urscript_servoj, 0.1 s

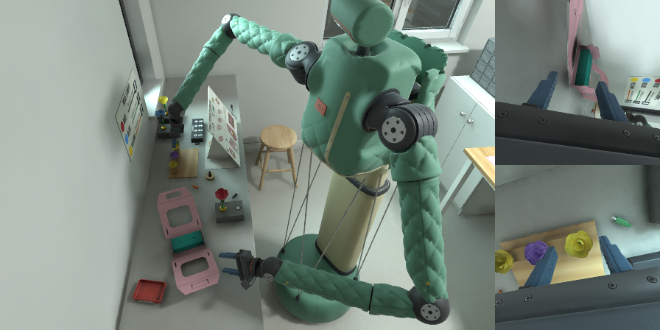R joints 56 90 -95 103 67 -44 52, 525 -730 99, 18 -10 -98, -46 -89 0, 65. L joints 14 42 -54 110 23 -12 82, 631 47 74, 60 -73 -33, -8 -46 88, 60. Torso joints 913. Base. Camera 883 675 1244, -36 -62 -69, -86 51 -1
servoj([0.9759, 1.5719, -1.6600, 1.8006, 1.1695, -0.7653, 0.9144]) # right
rq_move(104) # right
servoj([0.2377, 0.7335, -0.9490, 1.9178, 0.4028, -0.2161, 1.4280]) # left
rq_move(117) # left
set_torso([0.913])
set_base([0.000, 0.000, 0.0000])

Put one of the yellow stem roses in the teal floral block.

servoj([0.9527, 1.5445, -1.6691, 1.7706, 1.1519, -0.7329, 0.9304]) # right
servoj([0.2386, 0.7331, -0.9497, 1.9170, 0.4032, -0.2163, 1.4280]) # left
set_base([0.000, 0.000, -0.0001])
